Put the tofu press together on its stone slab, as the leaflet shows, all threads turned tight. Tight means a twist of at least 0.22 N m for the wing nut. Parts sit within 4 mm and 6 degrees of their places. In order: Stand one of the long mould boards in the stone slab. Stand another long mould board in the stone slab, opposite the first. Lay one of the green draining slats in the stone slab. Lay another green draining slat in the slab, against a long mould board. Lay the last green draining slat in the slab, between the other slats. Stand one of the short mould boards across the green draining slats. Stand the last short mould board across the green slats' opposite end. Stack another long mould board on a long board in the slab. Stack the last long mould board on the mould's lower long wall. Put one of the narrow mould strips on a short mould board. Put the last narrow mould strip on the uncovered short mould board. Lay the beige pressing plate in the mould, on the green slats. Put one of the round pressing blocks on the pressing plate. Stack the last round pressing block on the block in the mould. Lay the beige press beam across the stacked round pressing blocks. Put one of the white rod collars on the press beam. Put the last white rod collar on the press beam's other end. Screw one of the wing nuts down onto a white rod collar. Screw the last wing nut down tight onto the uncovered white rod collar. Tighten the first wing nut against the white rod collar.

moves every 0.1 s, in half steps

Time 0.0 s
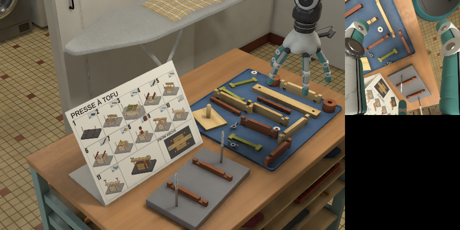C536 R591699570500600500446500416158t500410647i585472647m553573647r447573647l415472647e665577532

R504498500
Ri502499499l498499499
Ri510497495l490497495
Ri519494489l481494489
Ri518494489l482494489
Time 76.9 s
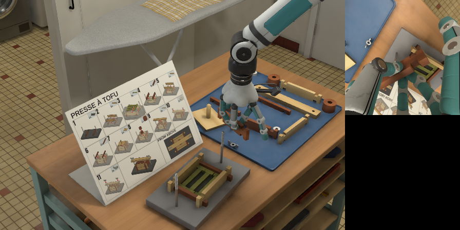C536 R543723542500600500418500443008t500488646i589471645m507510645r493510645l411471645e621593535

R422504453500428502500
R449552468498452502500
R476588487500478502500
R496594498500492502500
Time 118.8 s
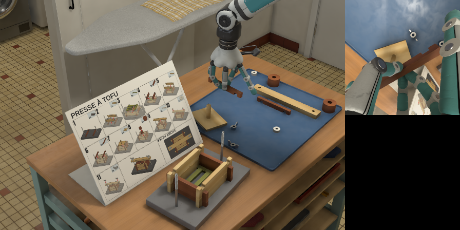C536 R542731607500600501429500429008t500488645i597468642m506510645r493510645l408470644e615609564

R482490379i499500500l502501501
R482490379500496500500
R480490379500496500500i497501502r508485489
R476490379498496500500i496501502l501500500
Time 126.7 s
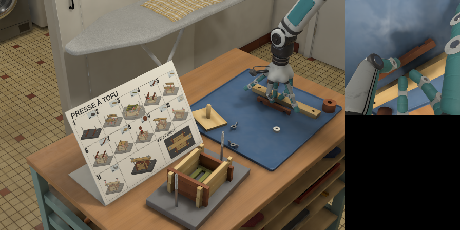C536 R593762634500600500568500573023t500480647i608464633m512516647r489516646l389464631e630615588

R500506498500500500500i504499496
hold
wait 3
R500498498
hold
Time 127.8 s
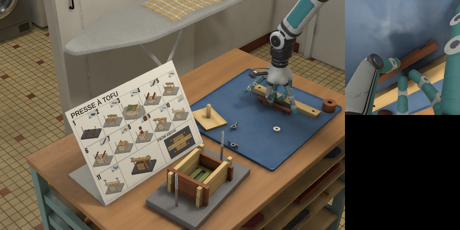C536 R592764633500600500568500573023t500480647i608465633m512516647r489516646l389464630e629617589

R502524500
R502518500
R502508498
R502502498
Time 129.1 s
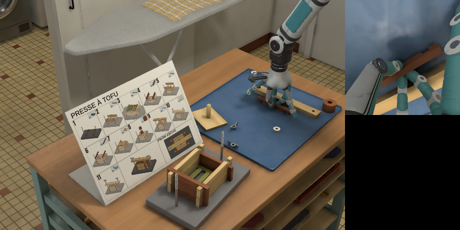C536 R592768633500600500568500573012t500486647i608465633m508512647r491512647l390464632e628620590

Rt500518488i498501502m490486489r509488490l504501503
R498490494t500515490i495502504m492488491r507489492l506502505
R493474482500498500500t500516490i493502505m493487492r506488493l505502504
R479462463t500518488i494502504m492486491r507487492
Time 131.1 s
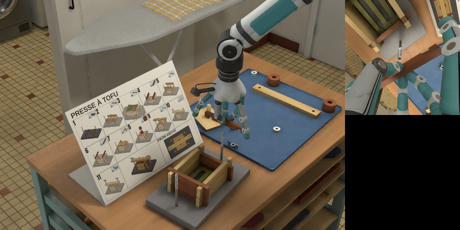C536 R536726549500600501561499579008t500488646i589471645m506510645r493510645l409470644e615599539

R451520422500498500500
R466554445
R483568473
R496562494
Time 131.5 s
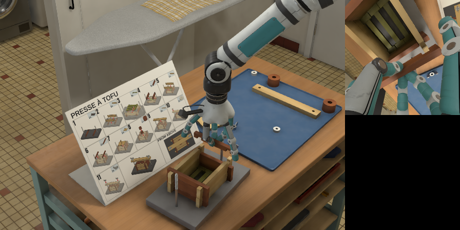C536 R529738539501600501561499579008t500488646i589471645m506510645r493510645l411471645e607608534

R504548500m496485491
R504530500
R504512500
hold
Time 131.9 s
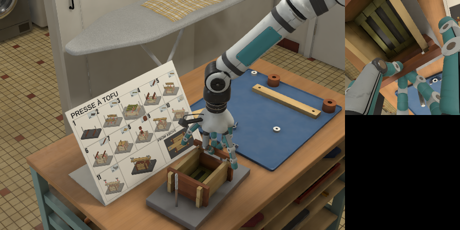C536 R529744539500600501561499579008t500488646i589471645m506510645r493510645l411471645e604612534

hold
hold
Rm497485491r503486492
R504498502
hold
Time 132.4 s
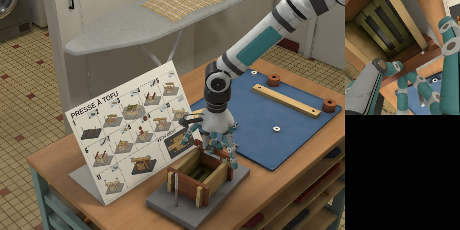C536 R529744539500600501561499579008t500488646i589471645m506510645r493510645l411471645e604612534

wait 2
R502498502
R500500504498498502500
R498504504
R500508502t500518488m498484492
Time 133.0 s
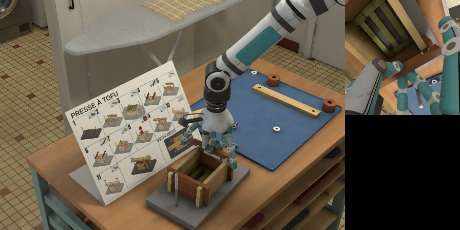C536 R528744540499600500560501580008t500488646i589471645m506510645r493510645l411471645e604612534

R504508502
R504508500
R504508500
R504510500r502486492
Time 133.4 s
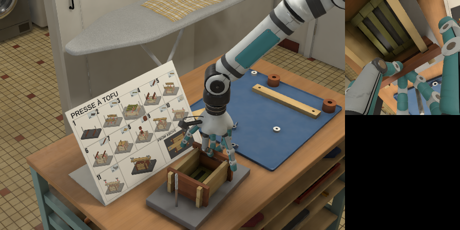C536 R528747540499600500560501580008t500488646i589471645m507510646r493510645l411471645e603614535

R502508500
R502508500
R504508500
R504506500
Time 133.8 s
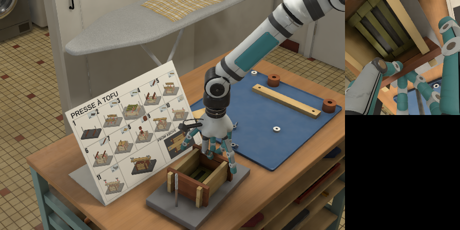C536 R528749540499600500560501580008t500487646i589471645m507510646r493510645l411471645e602615535

Rm499485492r501487493
hold
hold
Rt500512493m498492495r502492496
R502496500t500502499m500498499r500499499
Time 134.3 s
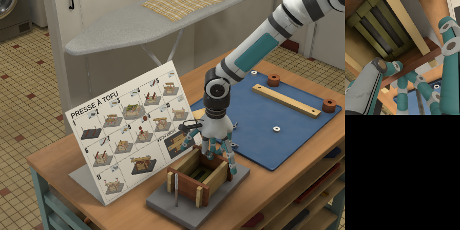C536 R528749540499600500560501580008t500487646i589471645m507510646r493510645l411471645e602615535

Rt500499500m501500500r499500500
Rm501500500r499500500
Rt500500499m501500500r499500500
R502496502t500500499m501501500r499501500
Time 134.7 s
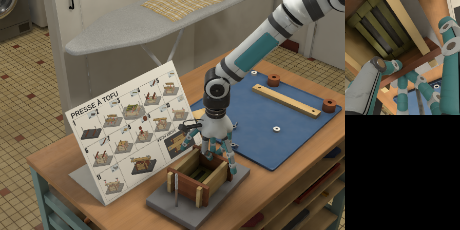C536 R528749540499600500560501580012t500485646i589471645m508511646r492511645l411471645e602615535

R502494502t500496499m503503499r497503499
R504488500t500494500i511497494m505506500r495506500l489497494
R504472500i513496492r496505501l487496492
R504452502t500497501i516495489m503503501r498503502l484495490
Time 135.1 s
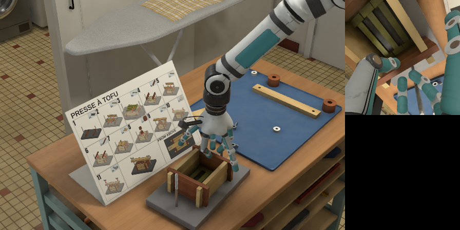C536 R528745540499600500560501580025t500479646i599468640m512516646r488516646l401468640e603614535

R504426504i512496491m501501501l488496491
R504410512498496500500i511496492l490497493
R504416548498480500500l493497494
R505434586500466498500i504499496
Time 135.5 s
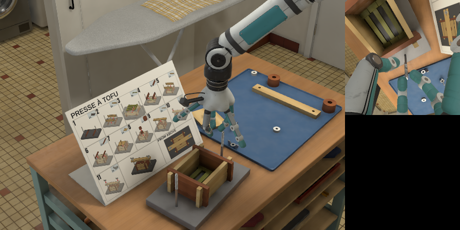C536 R529728547499600499552501586026t500479647i612464630m512517647r488517647l389464631e610604537

R504450608500458498500l498499498
R504462614500454500500i501500499l497499497
R504466616502454500500
R504464616502454500500l498500498
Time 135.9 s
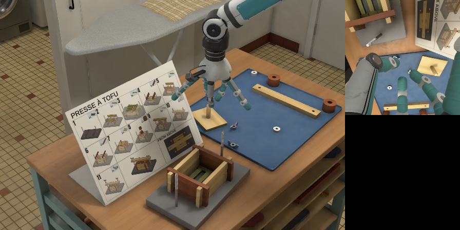C536 R529719573500600499519501598026t500479647i613464629m512517647r488517647l388463630e613603547

R506466616500454500500
R506466616500454500500
R504466616502454500500
R504470614502454500500l497499497
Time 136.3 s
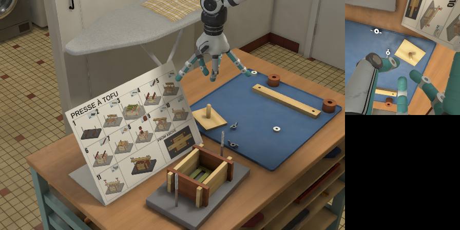C536 R529712599500600499484501599026t500479647i613464629m512517647r488517647l389464631e614607558

R506494604502458500500
R505528588502466500500
R504570552500480500500
R503604516l498499498
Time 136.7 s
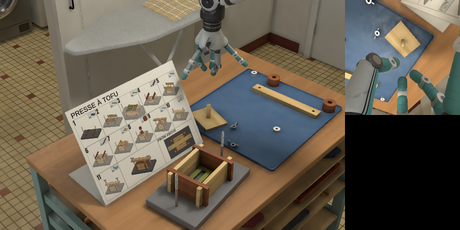C536 R530722614501600499463501593026t500479647i613464629m512517647r488517647l388464630e611617567

R502614498
R502606496502500502500
R504590498l500500499
R504576500
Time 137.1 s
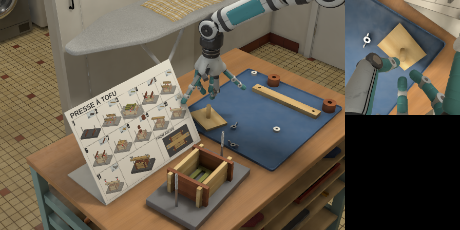C536 R530745614500600499463501593026t500479647i614462628m512517647r488517647l388464630e607629570

R502558502
R502542500
R504522500l498499498
Ri499502502l498499498
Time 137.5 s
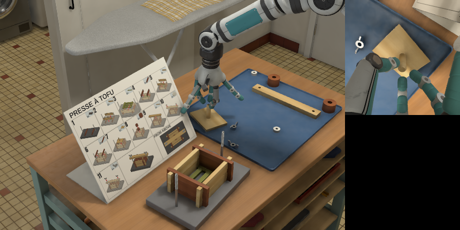C536 R530753614499600499463501593026t500479647i614462628m512517647r488517647l391465633e605635571

hold
Ri498503503l496499496
R502500500
R502510500502502498500
R502520502l498499498
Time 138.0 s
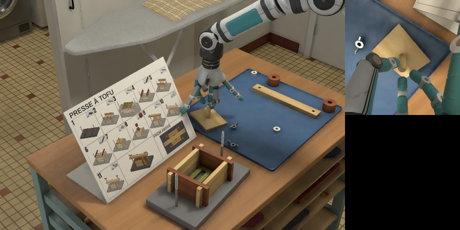C536 R530753614500600500463500593026t500479647i614463628m512517647r488517647l391465633e605635571

R502522502
R504518502i498502502
R504510500502500498500i498502502l496499496
hold
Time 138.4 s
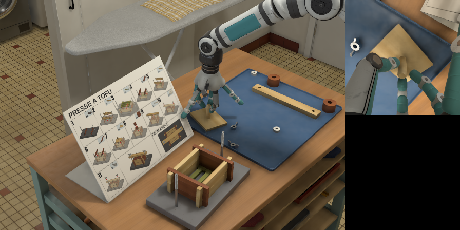C536 R530758614500600500463500593026t500479647i613464629m512517647r488517647l391465633e604639572

Ri499502501
Ri499501501
Rt500502500i500501500m499499500r501499500
Rt500505500i500499500m497496500r503496500
Rt500505500
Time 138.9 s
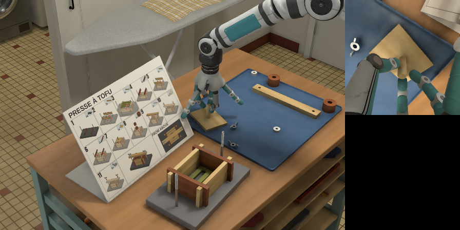C536 R530758614500600500463500593023t500481647i613463629m512516647r488516647l391465633e604639571

Rt500505500m497496500r503496500
Rt500505500i500501500m497496500r503496500
Rt500506497i499501501m497495497r503495497l497499497
Rt500513492i496502504m492489493r508490493l499500499
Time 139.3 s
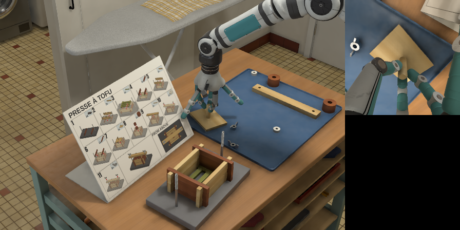C536 R530758614501600500463500593013t500486647i613463629m509512647r491512647l391465633e604639571

Rt500520486i494503505m489485488r511485488l502501502
R502494500t500518488l505501504
R502474500t500519487i494503505m489485488r511485488l505501504
R504446500t500520486i494503505m488484488r511484488l505501504
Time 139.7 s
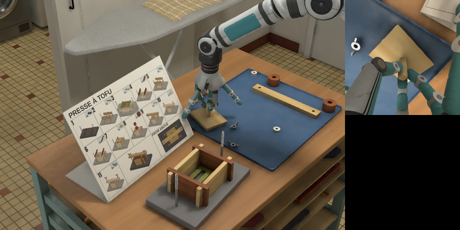C536 R529756614501600501463500593010t500487645i607465634m508511646r492511646l396466637e604637571

R504414500t500518488i494502505m489486489r510486489
R504390500t500514491i494502504m492489492r508489492l503501502
R504376500t500516490i494502504m490487491r509487491
R502372498498502500500t500519488i493502504m489485489r511485489
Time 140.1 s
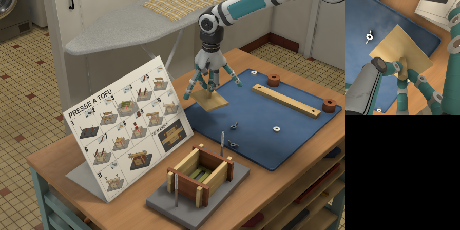C536 R530733614500600501463499593010t500487645i600468639m508511646r492511646l400467640e609623569

R505378482498508500500t500521485i493502504m488484487r512484487l502501502
R511392458500516498500t500521486i493502504l503501502
R519436419500528498500i494502503l502501501
R524480387500540500500i495502503l499500499
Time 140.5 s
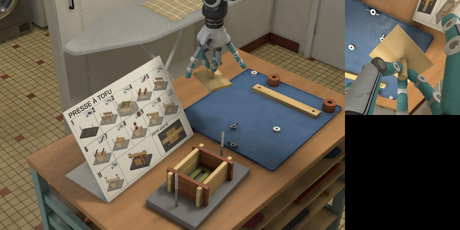C536 R531712604501600501475500597010t500488645i592470644m508511646r492511646l404469643e615608561

R520500371500546500500
R512502370498548500500
R492502374498548500500
R474502377500548500500
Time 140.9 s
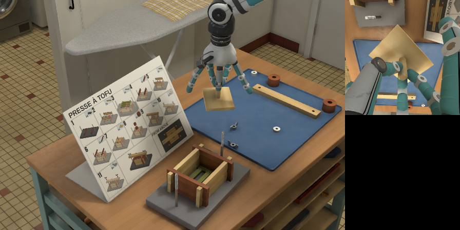C536 R533713575500600500511499599010t500488645i589471645m508511646r492511646l405469643e617599548

R466504375500548500500
R466504375498548500500
R466502377498548502500
R464504379500548502500
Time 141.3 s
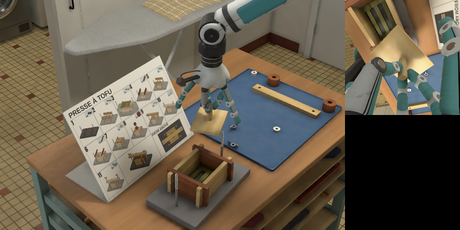C536 R524714547501600500547499588010t500488645i589471646m508511646r492511646l405469643e613601537

R468518387500544500500
R473536403498538500500
R486558443498522502500
R497572482498508502500
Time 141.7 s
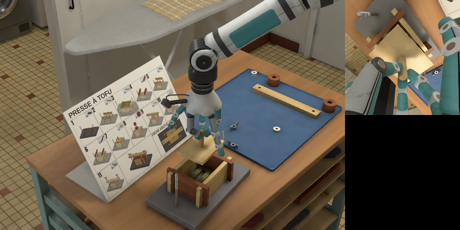C536 R518722527501600500569499573010t500488645i589471646m508511646r492511646l405469643e606609528

R504564500
R504544502
R504520500
R504504500
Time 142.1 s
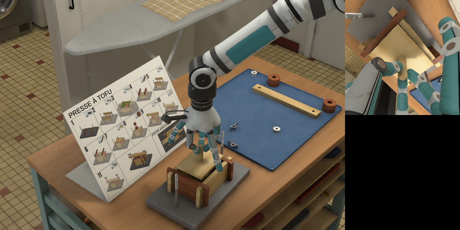C536 R518733527501600500569500572010t500488645i589471646m508511646r492511646l405469643e603614528

hold
hold
R504498502
R504500500500504500500
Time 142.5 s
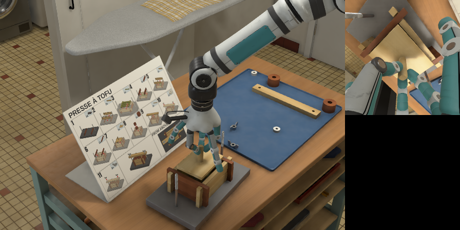C536 R518734527501600500569500572010t500488645i589471646m508511646r492511646l405469643e603614528

R504504500
R504508500
R504508500
R504508500
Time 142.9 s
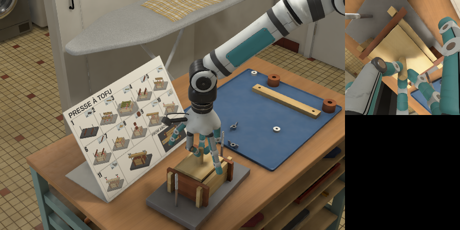C536 R518736527501600500570500571010t500488645i589471646m508511646r492511646l405469643e602615528

R504508500
R502508500
R502508500
R504508502
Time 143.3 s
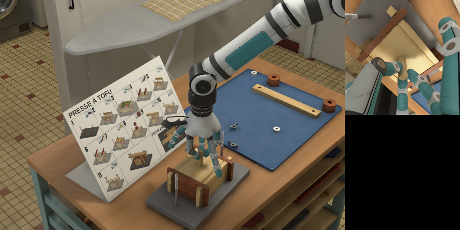C536 R518738527501600500570500571010t500488645i589471646m508511646r492511646l405469643e601616528

R504508502
R504508500
R502508500
R502508500
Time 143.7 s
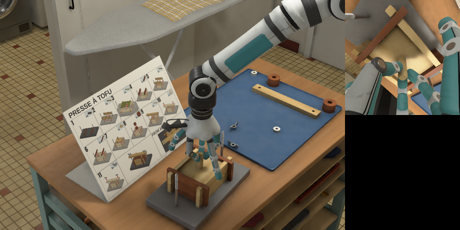C536 R518741527501600500570500571010t500488645i589471646m508511646r492511646l405469643e601618528

R504510500
R504508500
R504508500
R504508502
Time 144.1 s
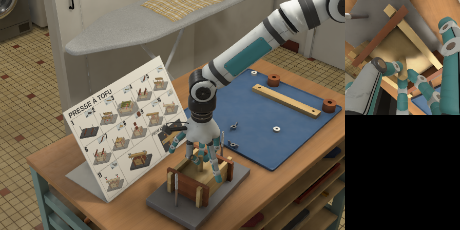C536 R518743527501600500570500571010t500488645i589471646m508511646r492511646l405469643e600619528

R504508502
R502508500
R502508500
R504508500
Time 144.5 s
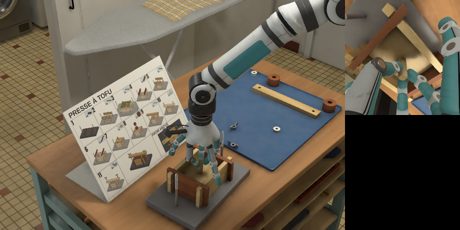C536 R518746527501600500570500571010t500488645i589471646m508511646r492511646l405469643e599621528

R504508500
R502508500
R502508500m487484487r511484488
R504508502
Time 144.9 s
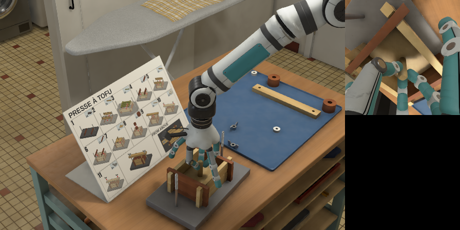C536 R518748527501600500570500571010t500488645i589471646m508511646r492511646l405469643e598622528

R504508502
R504508500
R502508500
R502504500
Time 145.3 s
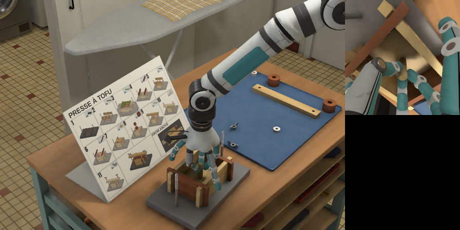C536 R518750527501600500570500571010t500488645i589471646m508511646r492510646l405469643e598624528

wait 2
Rt500512493m493491493r507491494l497499498
Rt500501500m499499500r501499500l499500500
R502498500t500499500m500501500r500501500
hold
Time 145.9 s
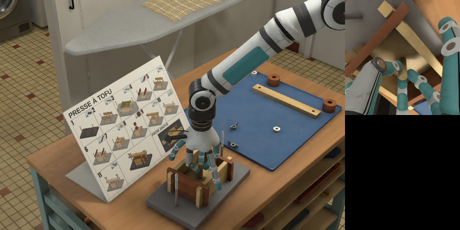C536 R518750527501600500570500571013t500486646i589471646m508512646r491512647l405469643e598624528

R504498500t500499499m500500499r500500499
Rm501500499r499500499l501500501
R504494500t500495500i504499498m503504500r497504500l497499498
R502488500t500490500i513496492m506508500r494508500l491497493
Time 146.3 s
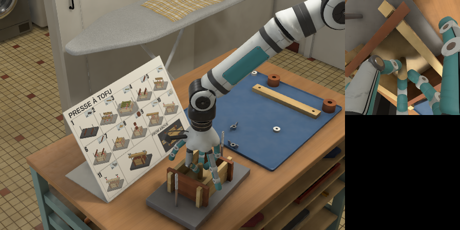C536 R518750527501600500570500571019t500483646i591471645m510514646r489514646l404469643e598623528

R502470502t500487501i515495491m507510501r493510501l487496490
R504450502t500488501i515495490m507510501r493510501l488496491
R512424506t500489501i513496491m507510501r493510501
R522408515t500491500i509497493m506508500r494509500l495498496
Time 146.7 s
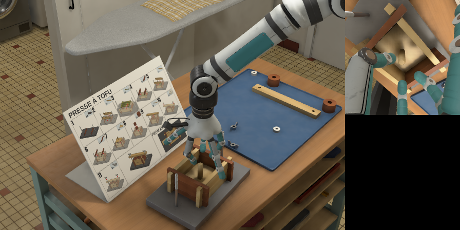C536 R519737528500600500570500571048t500467647i609465633m518526647r481525647l393465634e601616528

R549420538r496506500l496498496
R576448561t500497500i503499497l496499496
R590484573
R595510577l497499498
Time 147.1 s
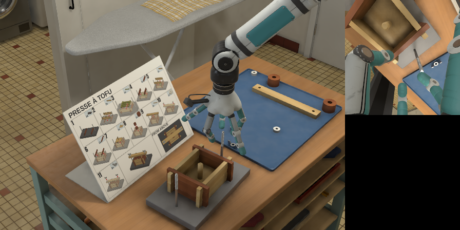C536 R535729541500600499570500571057t500463647i611464631m521530646r478530647l392465634e612601534

R595522577i502499498l495498495
R595522577i503499497l496499496
R597522577l497499497
R597522577502500500500i502499498
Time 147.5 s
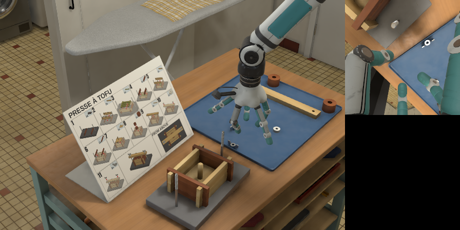C536 R556734558500600499570500571057t500463647i612464630m521530646r478530647l388464630e620595542

R597522577
R597522577
R595524577i500500499
R595524577
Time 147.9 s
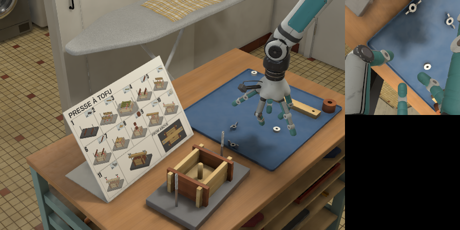C536 R578740575500600500570500571057t500463647i612464630m521530646r478530647l387464629e627591551

R597522577
R597522577
R597522579i500500501
R595522579
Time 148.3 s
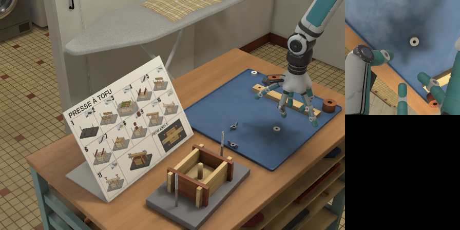C536 R599745593500600500570500571057t500463647i613463629m521530646r478530647l387464629e634591562

R595522577i500500501
R597524577
R597524577
R595522577i501500499
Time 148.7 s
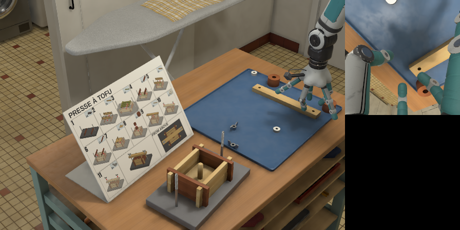C536 R620751610500600500570501571057t500463647i611464631m521530646r478530647l387464629e643594575

R592522575
R588522571
R576520563i502499498
R560520550
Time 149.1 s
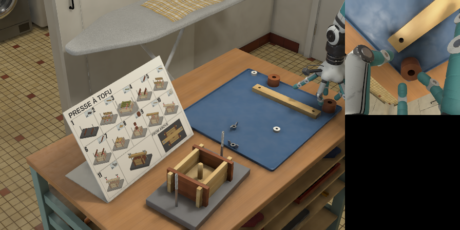C536 R636755623500600500570501571057t500463647i611464631m521530646r478530647l387464629e653598587

R543520535
R527518521
R514510510
hold
